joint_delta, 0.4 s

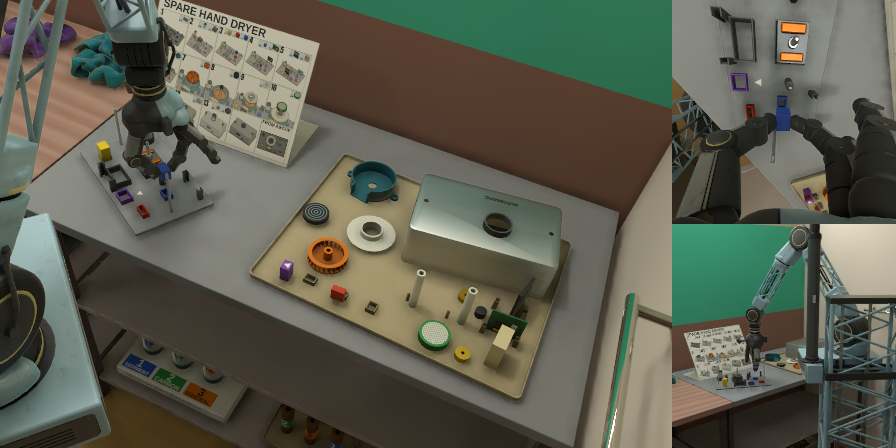R joints -41 30 15 122 -19 29 60, 396 434 947, 4 0 -100, 99 17 4, 13, tips 0 -21 175, 30 98 176, 0 16 178, -30 98 176. Torso joints 551. Base. Camera 196 -561 1823, 37 59 -72, 89 -44 9

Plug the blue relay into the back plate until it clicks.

R487524484504487467512487t500518493i500500500m500472486r500500500 B500500500
